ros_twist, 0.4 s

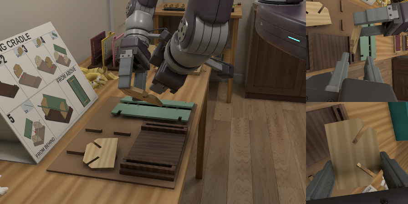R 499 -31 168, 19 65 -74, 42 62 66, 77. L 446 74 230, 16 -77 -62, -48 -61 63, 30. Base. Camera 567 754 487, -14 -90 -41, -99 15 0

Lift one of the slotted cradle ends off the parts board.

right_twist: {linear: {x: -0.035, y: 0.053, z: 0.045}, angular: {x: 0.05, y: -0.32, z: 0.50}}
right_gripper: {position: 0.067}
left_twist: {linear: {x: 0.002, y: -0.005, z: 0.001}, angular: {x: -0.04, y: 0.02, z: 0.05}}
left_gripper: {position: 0.030}
cmd_vel: {linear: {x: 0.000, y: 0.000}, angular: {z: 0.000}}
